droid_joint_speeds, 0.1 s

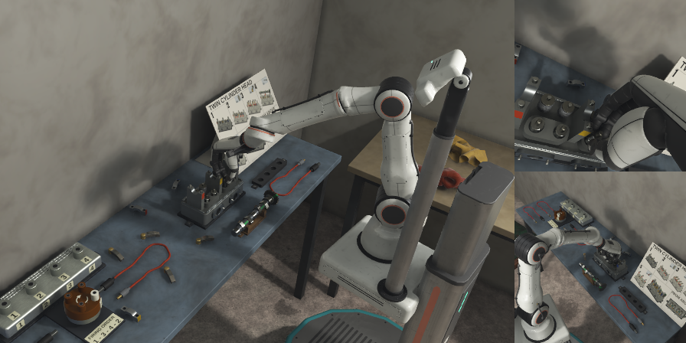R joints -23 7 117 -48 34 53, 605 174 956, 0 -1 -100, 99 -14 0, 11, tips 21 52 176, 34 85 177, 9 84 178, -14 61 80, -31 60 72. Torso joints 478. Base. Camera -415 1390 2146, 48 -65 -59, -76 -64 9

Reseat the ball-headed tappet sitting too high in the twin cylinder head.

[0.00, 0.01, 0.06, -0.07, -0.06, 0.11, 1.00, 0.000, 0.000, 0.000, 0.000, 0.000, 0.000, 0.000, 0.000, 0.000, 0.000, 0.000, 0.000, 0.000, 0.000, 0.000, 0.000, 0.000, 0.000, 0.00]
